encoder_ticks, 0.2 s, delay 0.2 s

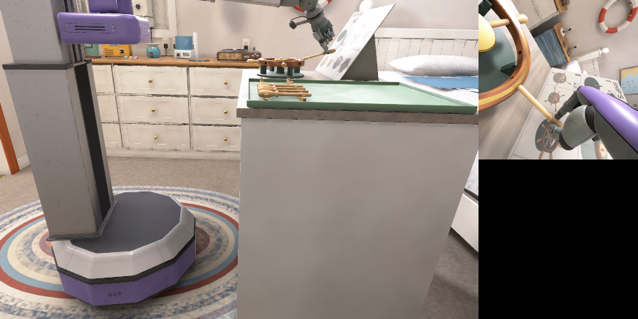R joints 2 85 209 32 -49 -92, 864 46 966, 47 -21 -86, 40 92 -1, 0, tips 15 37 122, 16 61 122, 7 32 71, -8 29 64, -17 31 57. Torso joints 702. Base. Camera 340 -1189 1020, 13 91 -39, 99 -13 2
2067,3020,209,2413,1490,996,0,15,37,122,16,61,122,7,32,71,-8,29,64,-17,31,57,702,0,0,2048

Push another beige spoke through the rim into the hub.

2069,3005,245,2508,1435,831,0,17,50,117,18,49,119,7,32,71,-8,29,63,-16,31,57,703,0,0,2048
